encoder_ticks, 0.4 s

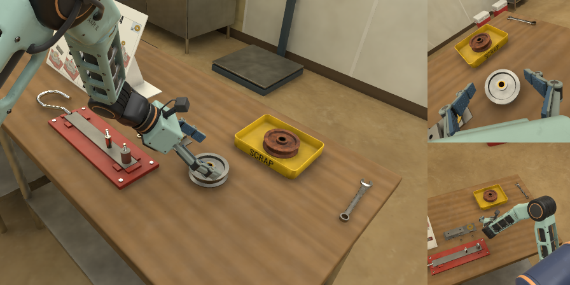R joints 10 39 36 120 -109 53 -42, 598 37 63, 64 -36 -68, -50 -87 -1, 125. Torso joints 375. Base. Camera 129 -385 619, 58 51 -63, 69 -72 6
2165,2495,2452,3418,810,2653,1567,125,375,0,0,2048

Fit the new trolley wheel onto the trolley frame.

2163,2502,2449,3416,807,2654,1570,125,375,0,0,2048
